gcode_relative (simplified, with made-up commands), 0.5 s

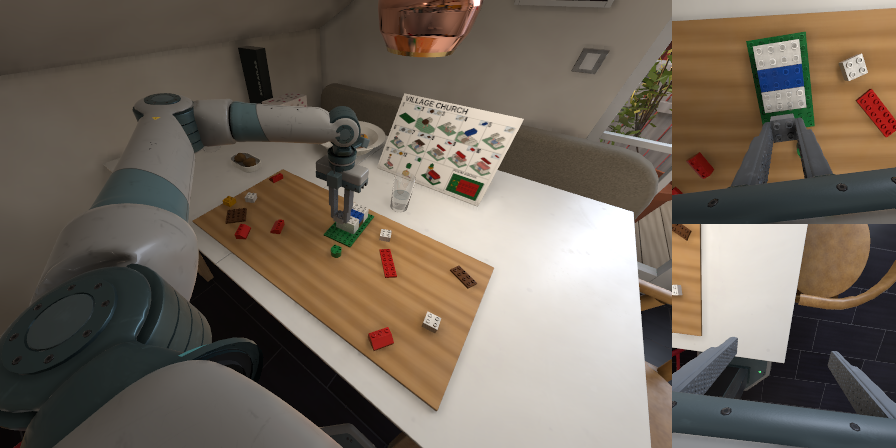R 420 -311 331, 0 0 -100, 0 -100 0, 128. L 557 383 91, 0 1 -100, 11 -99 -1, 31. Base. Head 38 43. Camera 119 51 576, 57 45 -69, 62 -78 0

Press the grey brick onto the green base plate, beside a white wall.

T2 G91 G1 X-0.6 Y-0.4 Z-2.5 A0.0 B0.0 C0.0 S0.0
